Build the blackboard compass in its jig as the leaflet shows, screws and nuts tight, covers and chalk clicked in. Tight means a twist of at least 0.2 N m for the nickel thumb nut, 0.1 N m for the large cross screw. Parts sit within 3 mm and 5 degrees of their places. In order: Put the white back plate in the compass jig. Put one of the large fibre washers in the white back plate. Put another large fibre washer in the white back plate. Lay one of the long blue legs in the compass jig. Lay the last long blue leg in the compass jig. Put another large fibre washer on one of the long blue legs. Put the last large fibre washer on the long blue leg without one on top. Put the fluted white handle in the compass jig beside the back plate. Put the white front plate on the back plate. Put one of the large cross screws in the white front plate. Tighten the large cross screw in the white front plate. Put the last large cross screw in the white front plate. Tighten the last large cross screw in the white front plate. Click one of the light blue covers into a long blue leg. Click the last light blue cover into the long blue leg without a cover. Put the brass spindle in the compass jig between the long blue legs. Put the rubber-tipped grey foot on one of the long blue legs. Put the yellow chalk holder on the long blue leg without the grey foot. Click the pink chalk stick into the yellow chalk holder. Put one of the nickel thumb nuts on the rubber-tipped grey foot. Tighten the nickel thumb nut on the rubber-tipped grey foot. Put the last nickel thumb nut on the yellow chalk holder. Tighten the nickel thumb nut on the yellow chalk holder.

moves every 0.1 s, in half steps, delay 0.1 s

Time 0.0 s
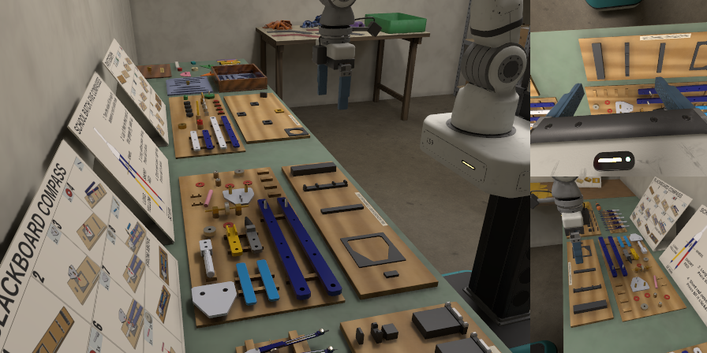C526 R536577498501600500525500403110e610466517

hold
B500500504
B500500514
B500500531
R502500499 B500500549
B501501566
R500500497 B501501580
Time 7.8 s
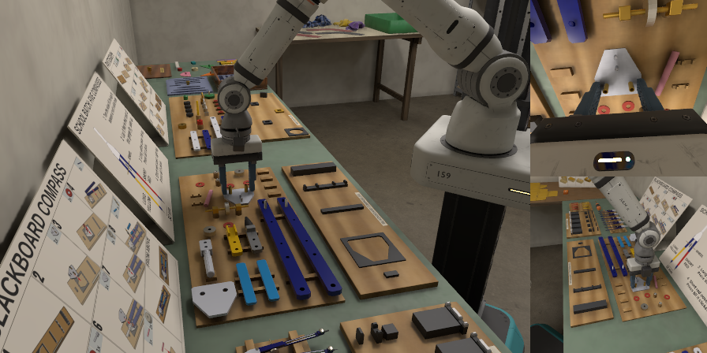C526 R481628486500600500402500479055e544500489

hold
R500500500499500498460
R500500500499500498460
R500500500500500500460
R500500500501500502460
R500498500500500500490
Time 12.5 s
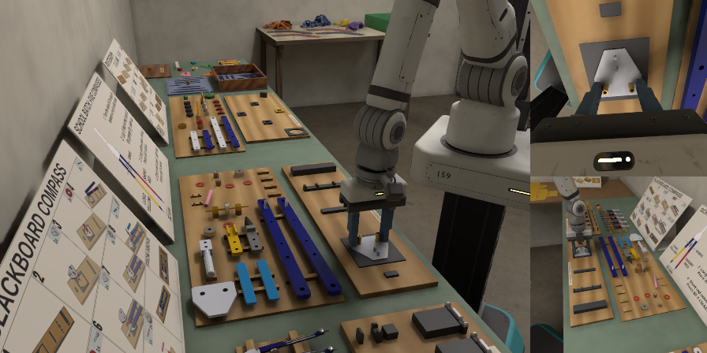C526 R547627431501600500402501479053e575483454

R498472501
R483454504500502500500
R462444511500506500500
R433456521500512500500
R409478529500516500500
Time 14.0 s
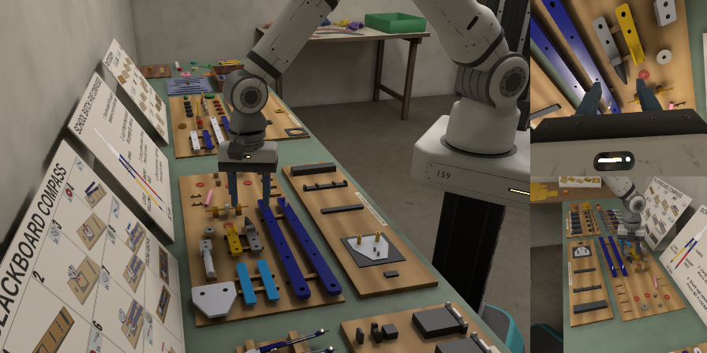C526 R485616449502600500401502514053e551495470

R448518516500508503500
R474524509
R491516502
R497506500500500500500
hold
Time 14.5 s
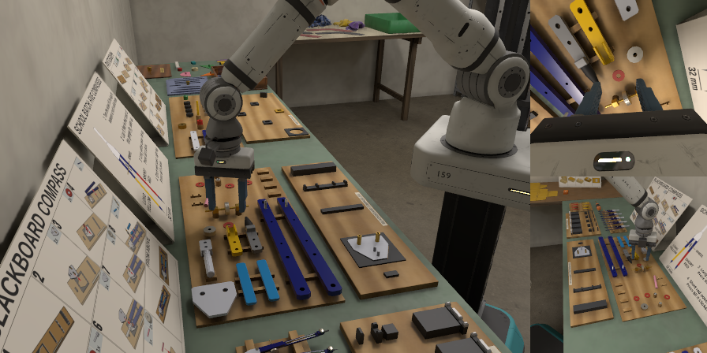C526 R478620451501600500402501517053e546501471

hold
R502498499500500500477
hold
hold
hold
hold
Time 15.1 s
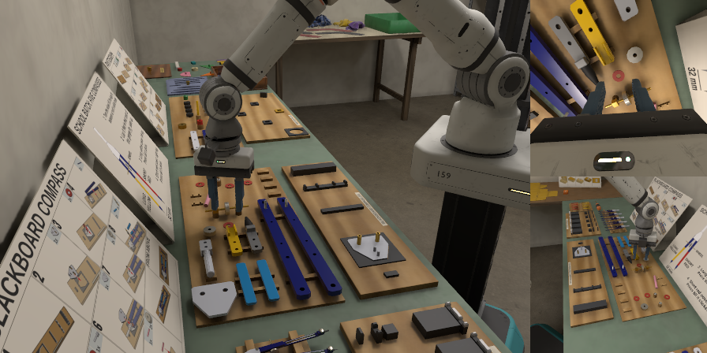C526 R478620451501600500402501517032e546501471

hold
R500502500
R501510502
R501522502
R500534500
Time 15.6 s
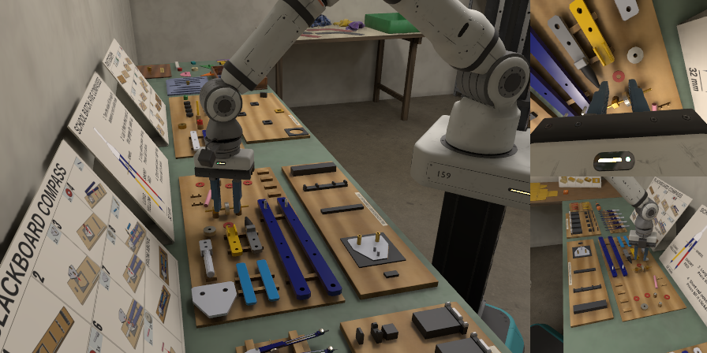C526 R478622451501600500402501517030e545502471

R500540500
R500536500
R500526500
R500514500
hold
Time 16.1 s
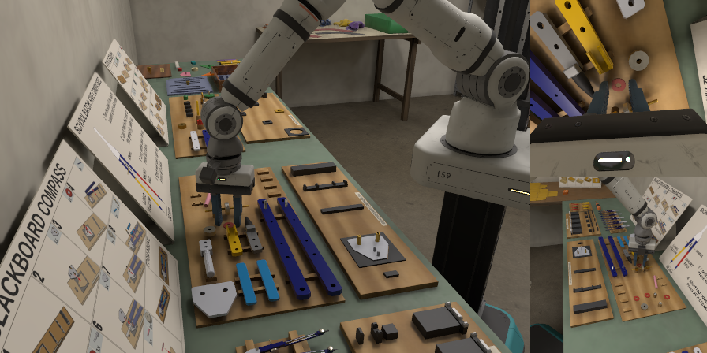C526 R478630451501600500402501517030e542507470

hold
hold
R500500500501500502488
hold
hold
hold
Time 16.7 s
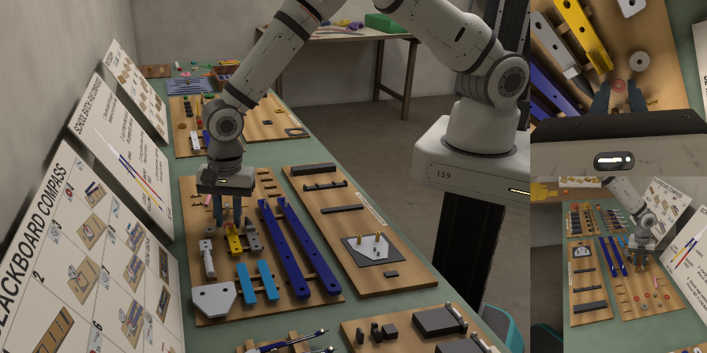C526 R478630451500600501402500517021e542506470

R500498500
R500486500
R500470500500500500496
R507450499
R520438496499498498500
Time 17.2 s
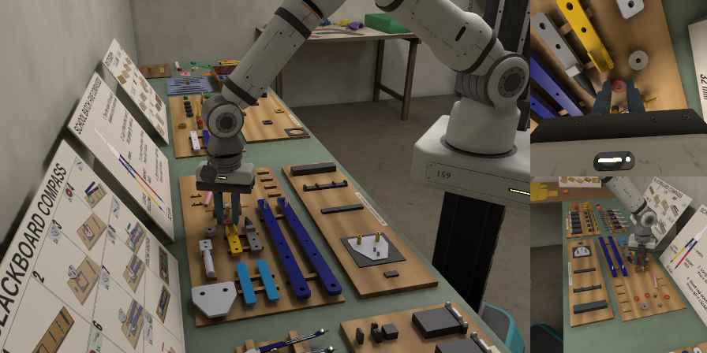C526 R478626451500600501402500517021e545503470

R549442487499492498500
R577460479500488500500
R597480474500486500500
R601494473500484500500
R603500472502484499500
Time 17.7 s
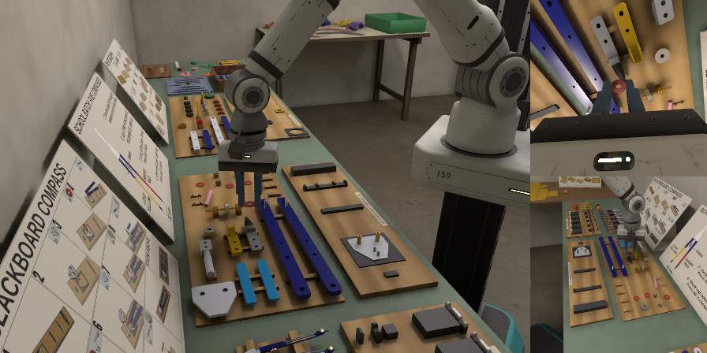C526 R495616447500600500400500509021e558489469

R603500472500484497500
R604500474499484498500
R604500474499484498500
R603500472500484500500
R601500471500484500500
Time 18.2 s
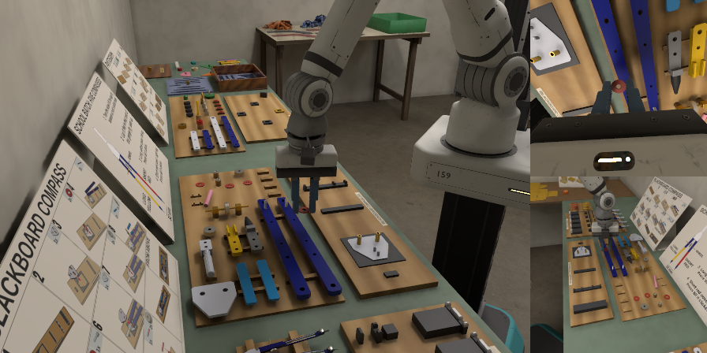C526 R522616440500600500400500494021e571481465

R603500472499484498500
R601500473500486497500
R591506477500488497500
R575514480500488500500
R548522488
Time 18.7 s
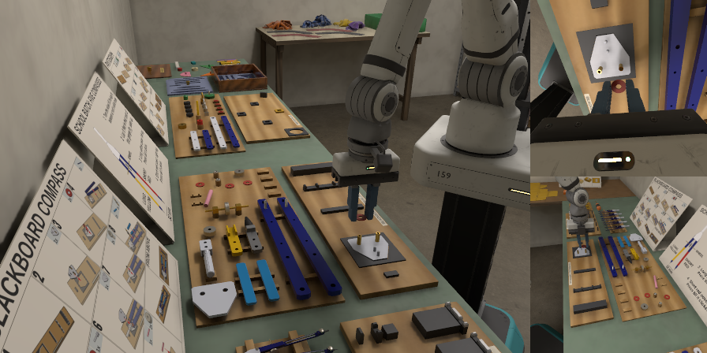C526 R547617433500600501402501481021e583476460

R522524494499496498500
R506518498
hold
hold
hold
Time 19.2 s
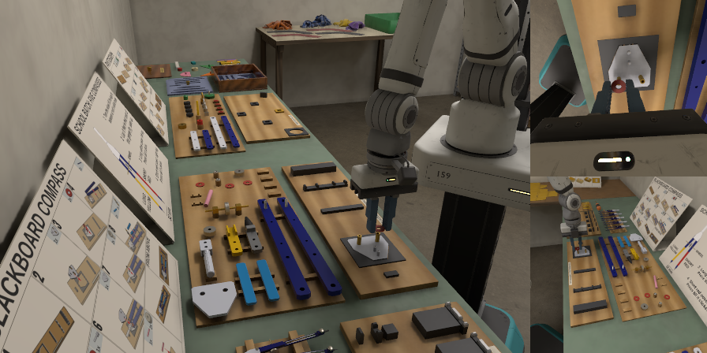C526 R552621432501600500402501478021e582478458

R499506498
R499510498
R499510498
R500508500
R500508500
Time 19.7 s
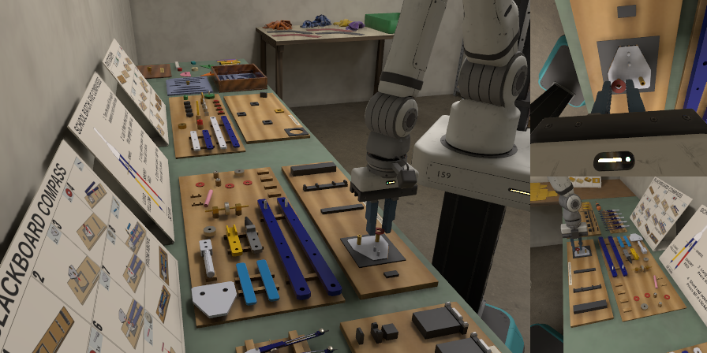C526 R552622431501600500402501478021e580479457

R500508500
hold
hold
hold
R500506500
R500514500
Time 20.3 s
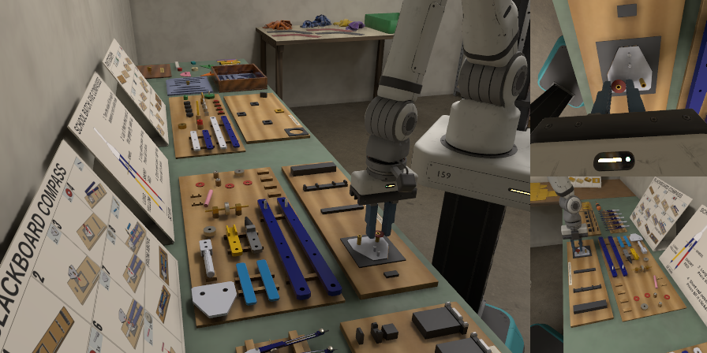C526 R552624431501600500402501478021e579480456

R500518500
R500516500
R500510500
hold
hold
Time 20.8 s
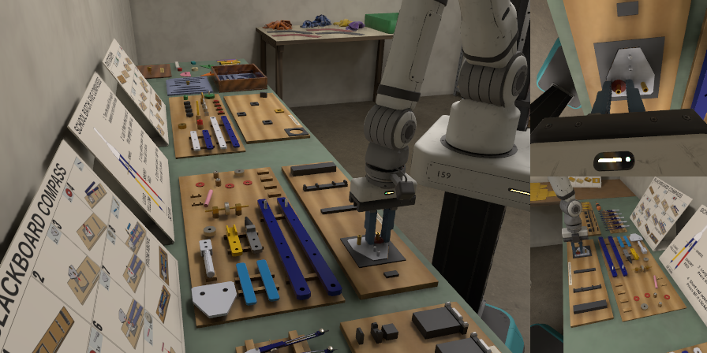C526 R552627431501600500402501478021e577482454

hold
R500500500500500500515
R500500500500500500508
hold
hold
R500492500
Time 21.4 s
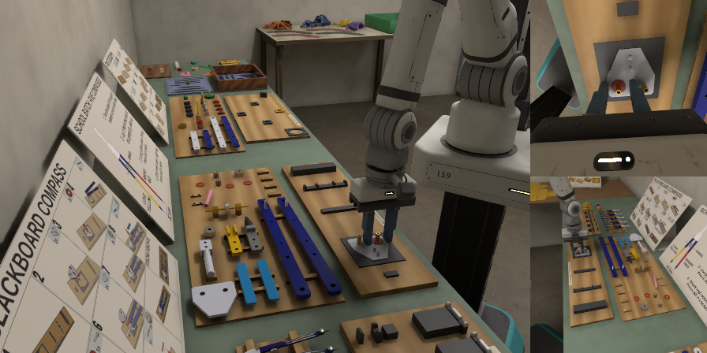C526 R552627431501600500402501478029e577482454

R500478500
R495460507
R483444520500498500500
R463448540500494500500
R442468561500490500500
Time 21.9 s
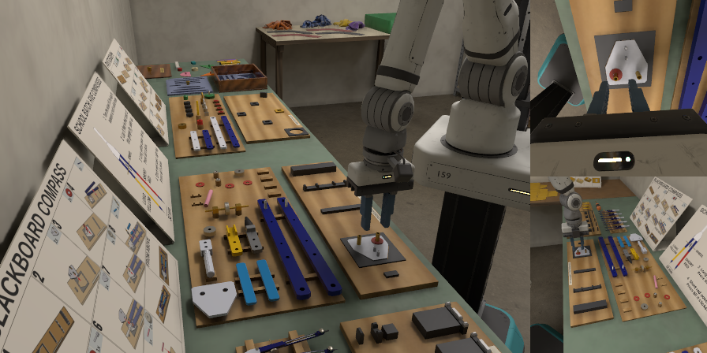C526 R548617435501600500403501476029e582476462

R428488576501488502500
R425498581501488502500
R426500583500486500500
R423500582500486500500
R423500582503488500500
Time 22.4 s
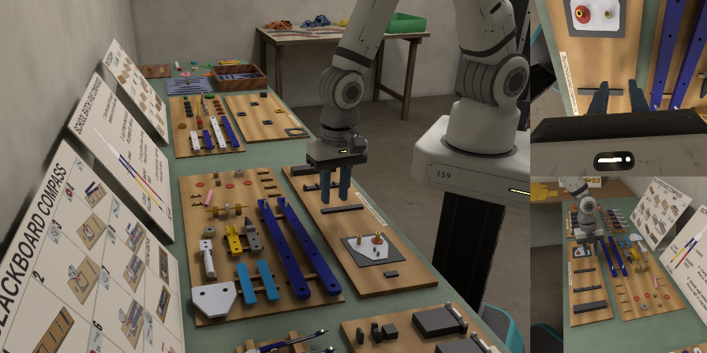C526 R529616456501600499406500465029e573477474

R425502581503488500500
R425502581501486502500
R423500582501486502500
R423500582501488502500
R425500581500488500500
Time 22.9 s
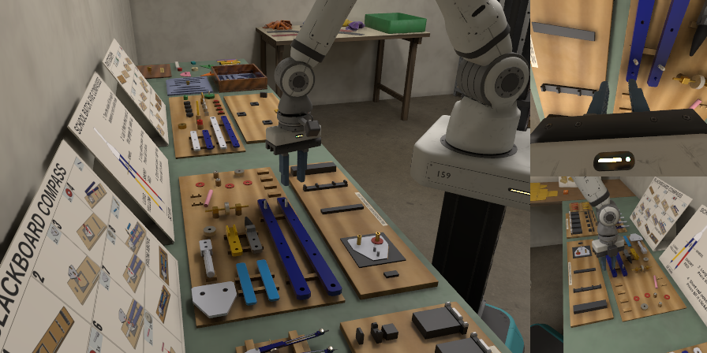C526 R509616477501600500411501455029e563482485

R425500581500486500500
R425500581501486502500
R428504576501488502500
R435508569501490502500
R451514553503492500500
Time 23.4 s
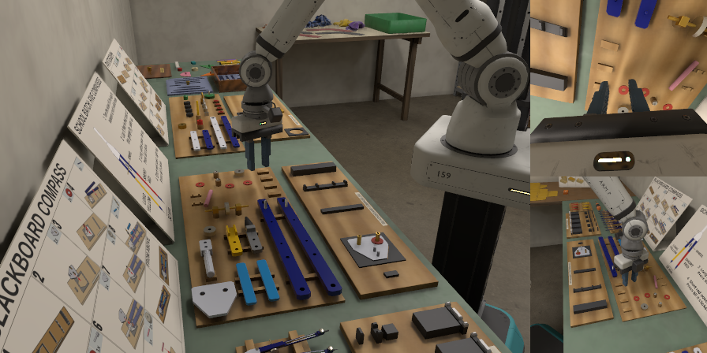C526 R490617497501600499417500445029e553489495

R471522530
R488520510500498500500
R497510503
hold
hold
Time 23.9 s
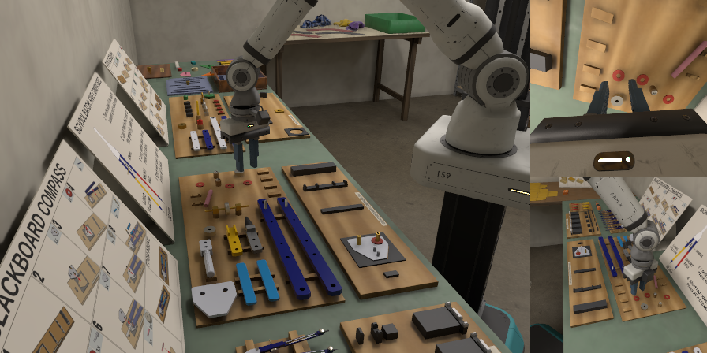C526 R487620501501600500418501443029e549493497

hold
R500510500
R500522500
R500536500
R500540500
R500536500
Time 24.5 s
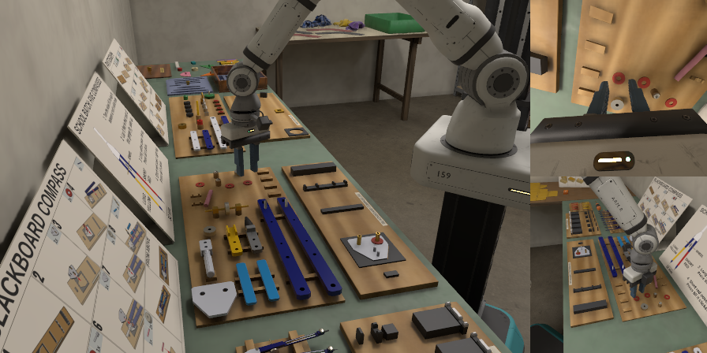C526 R487627501501600500418501443029e546497497

R500526500
R500514500
hold
R500500500
hold
R500500500500500500489
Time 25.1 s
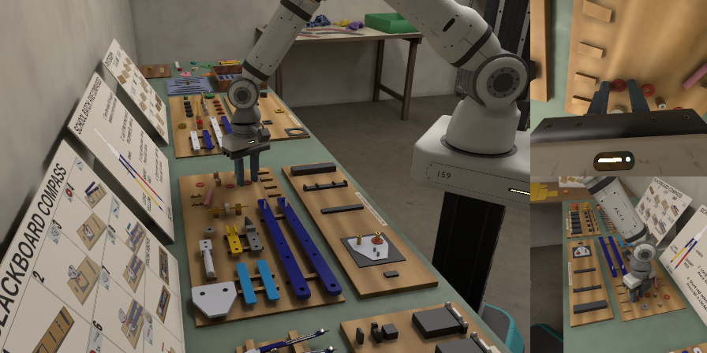C526 R487630501501600500418501443029e544499497

hold
hold
hold
R500498500
R500486500
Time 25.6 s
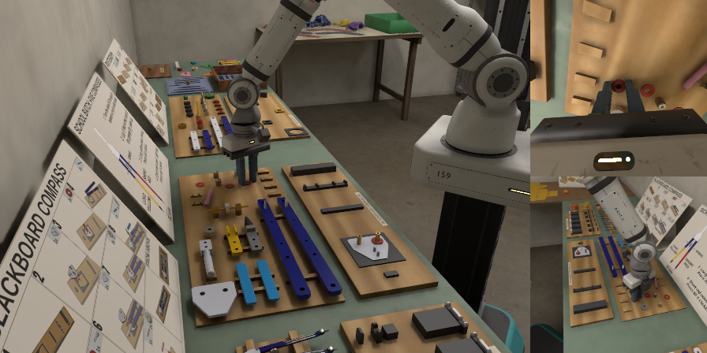C526 R486630501501600500418501443021e544499497

R502470499500500500496
R506448492
R514436483500502500500
R533442458500508500500
R553464433500512500500
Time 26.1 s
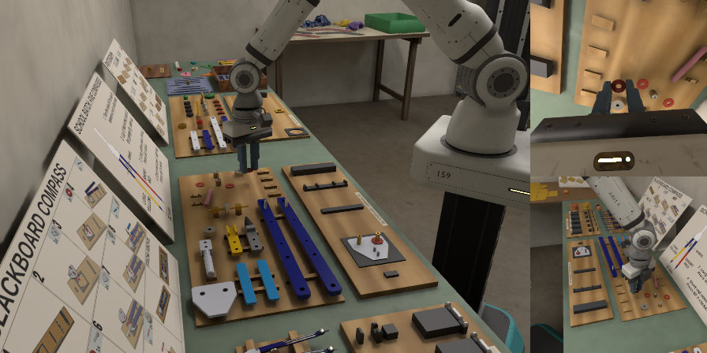C526 R490618497501600500417500445021e552490495

R563484417500512500500
R567494413500512500500
R567498413499514498500
R569500414499514498500
R567500416499514498500
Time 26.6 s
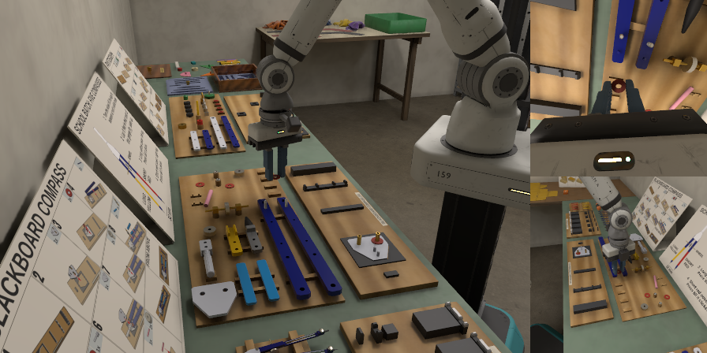C526 R507616475501600500411501455021e562483483

R566500414500512500500
R567500413500512500500
R567500413500514500500
R569500414499514498500
R567498416497514500500
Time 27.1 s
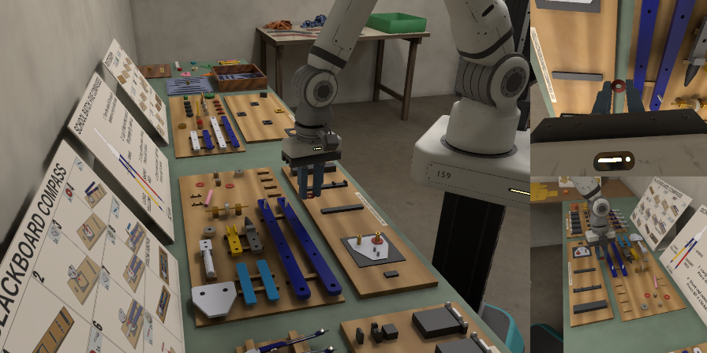C526 R524616452500600501406501467021e571479471

R567498416497512500500
R567500416499512498500
R560506422499512498500
R549514434499510498500
R531522460499506498500
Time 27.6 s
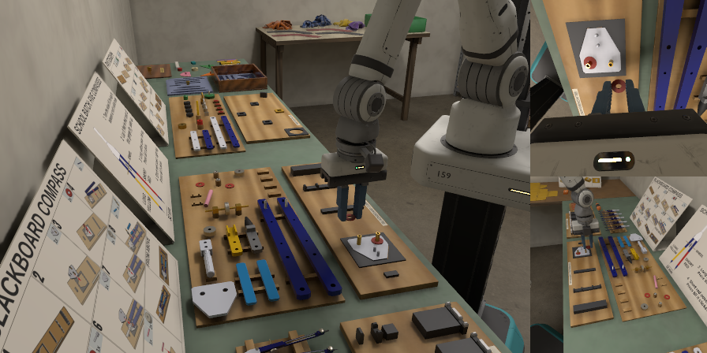C526 R540617432500600501403501477021e579478460

R514526480500504500500
R503518495
hold
hold
hold
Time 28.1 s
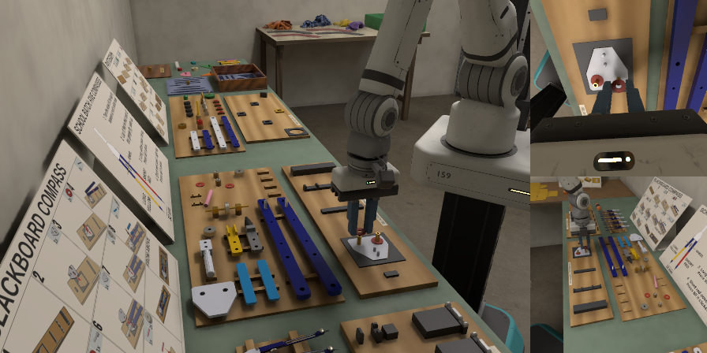C526 R542621429500600501402500479021e577480457

hold
R500506500
R502512499
R502512499
R500508500
R500506500
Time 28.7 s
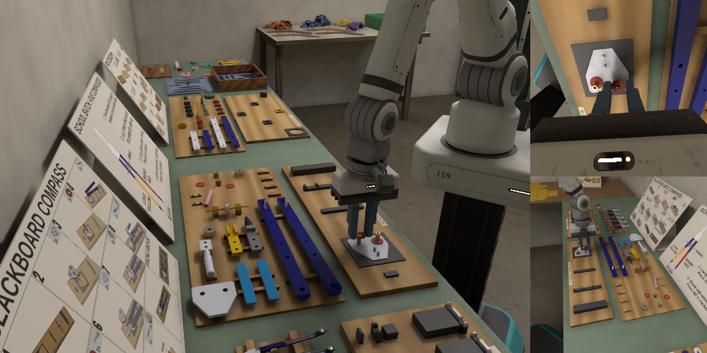C526 R542623429500600501402501479021e576481456

R500506500
R500504500
hold
hold
hold
R500506500
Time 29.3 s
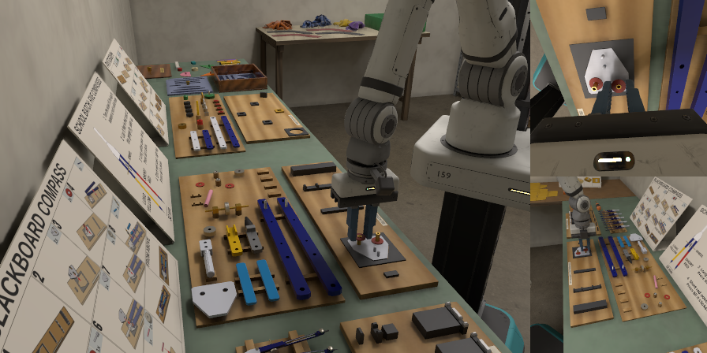C526 R542624429500600501402501479021e576482456

R500514500
R500518500
R500516500
R500510500
hold
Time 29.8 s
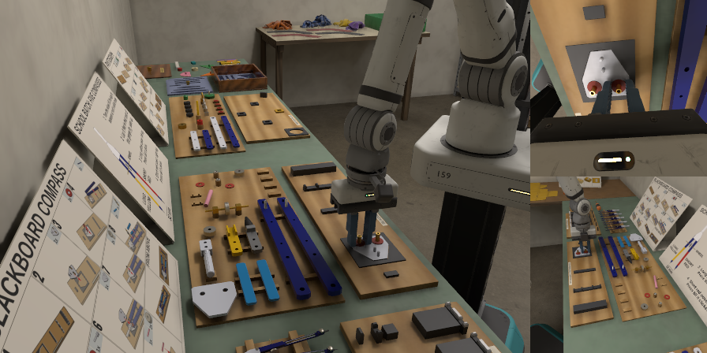C526 R542627429500600501402501479021e573484454

hold
hold
R500500500500500500514
R500500500500500500509
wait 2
R500492500
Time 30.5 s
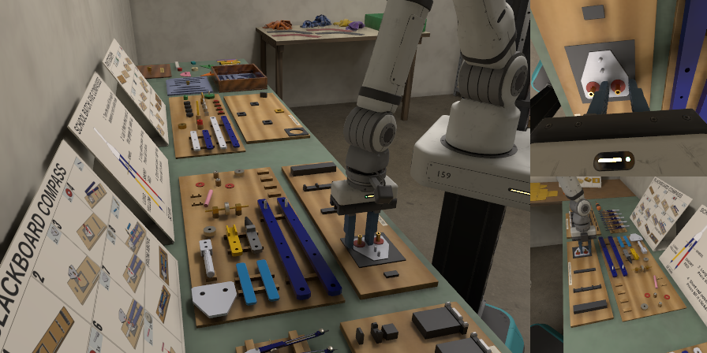C526 R542627429500600501402501479030e573484454

R500478500
R491460502
R476446502
R449448505500498500500
R419468507
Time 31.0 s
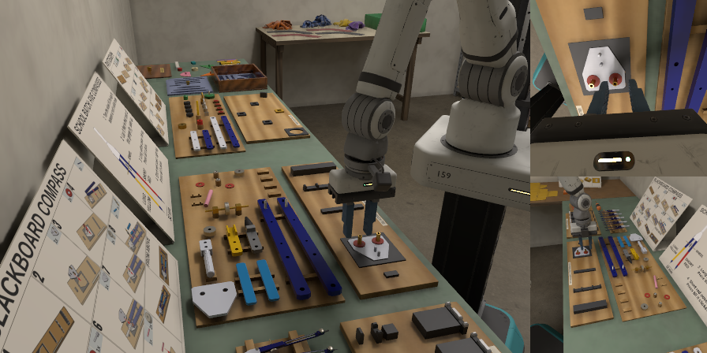C526 R539619429500600501402500478030e577480459

R403490507500498500500
R406504507500496500500
R431512506
R461522504
R483522502
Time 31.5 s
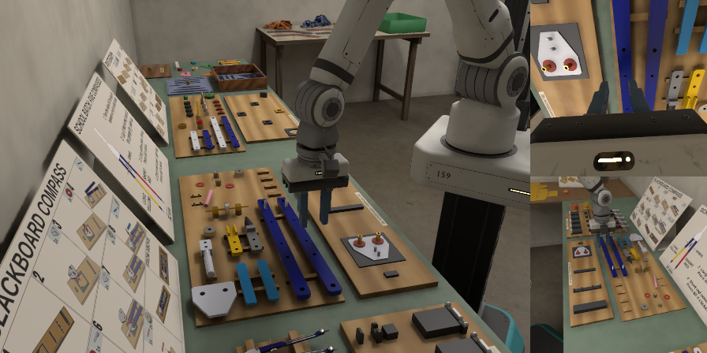C526 R518618431501600500403501476030e566486460

hold
hold
hold
hold
R500508500
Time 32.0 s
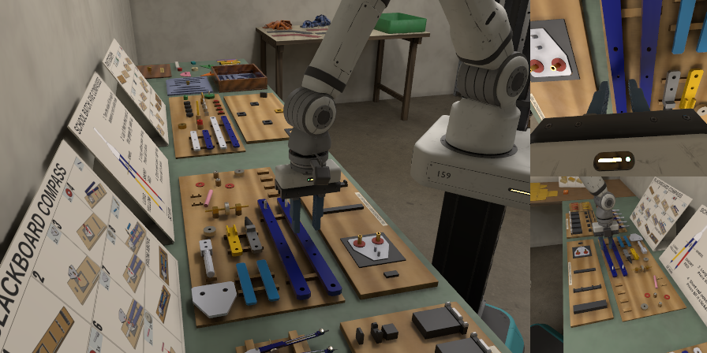C526 R517620431500600500403500476030e565487460

R500516500
R500526500
R500530500
R501528502
R500520500
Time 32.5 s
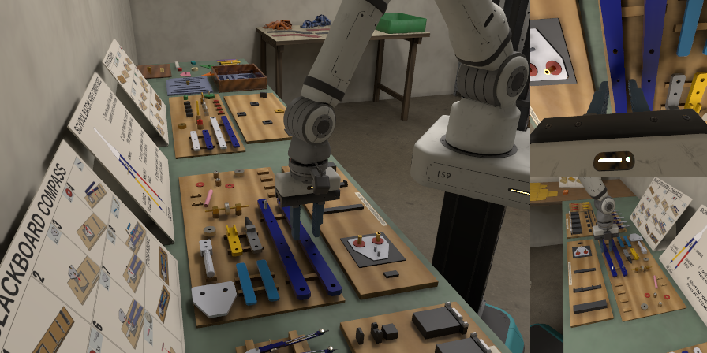C526 R517626431500600500403500476030e562490458

R501512502
R500504500
hold
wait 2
R500500500500500500470
hold
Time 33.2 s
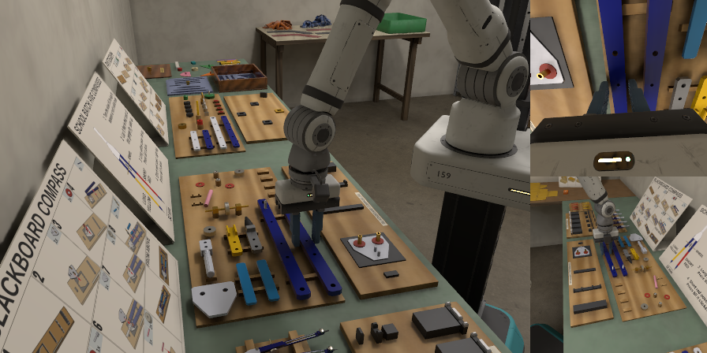C526 R517628431500600500403500476029e561491457

hold
hold
R500496500
R500486500
R501472502
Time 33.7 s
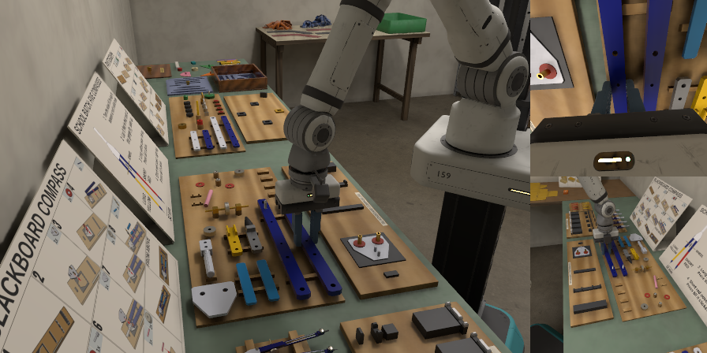C526 R517627431500600500403500476022e562491458

R509452511
R521440524500502500500
R541450547500504500500
R559472568500506500500
R568490579502506499500
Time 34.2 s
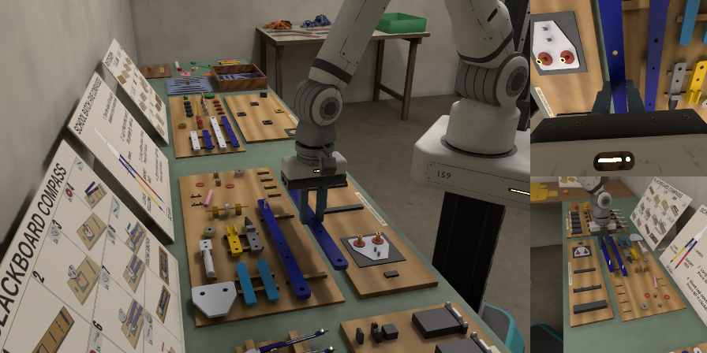C526 R523616438500600500403500478022e571480466

R571498582502506499500
R569500583500506500500
R568500582500506500500
R563506573502506499500
R551514559502504499500
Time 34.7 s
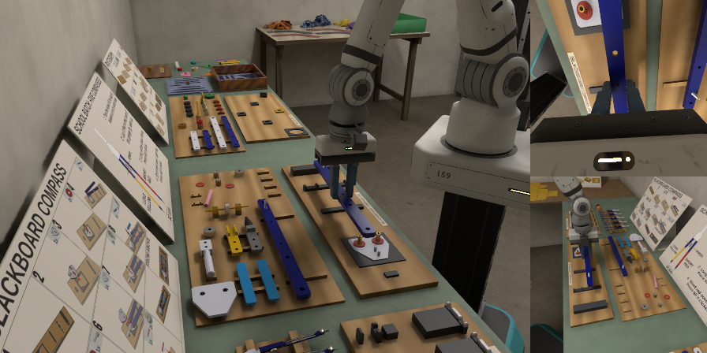C526 R541615459500600500401500483022e580473476

R531522536
R514524517500502500500
R504516505
R501506502
hold
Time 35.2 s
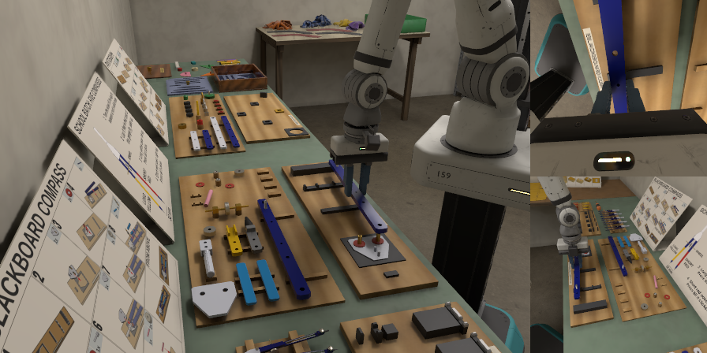C526 R547620466500600500401500485022e577474477

hold
R500506500
R500512500
R500510500
R500506500
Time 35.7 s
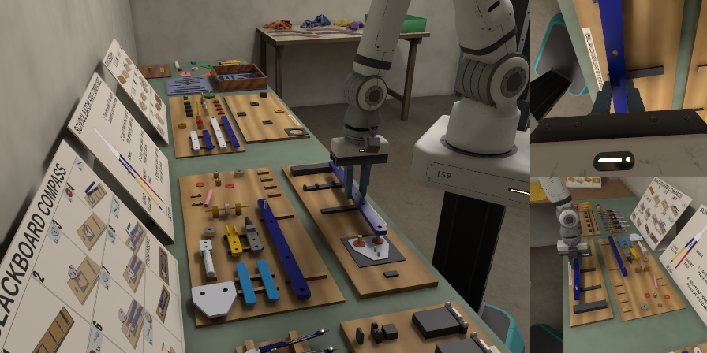C526 R547622466500600500401500485022e575475476

R500506500
R500508500
hold
hold
hold
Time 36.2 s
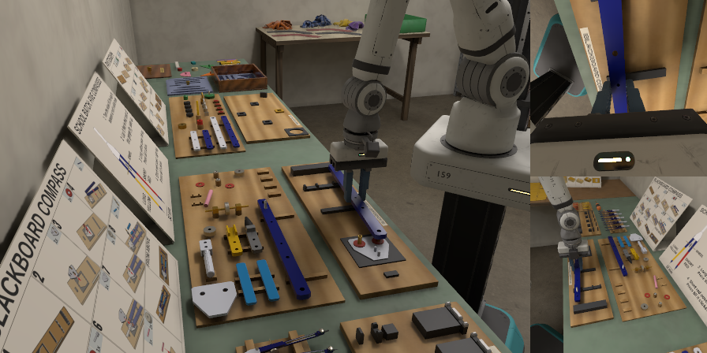C526 R547623466500600500401500485022e574476476

R500506500
R500512500
R498516501
R498514501
R500508500
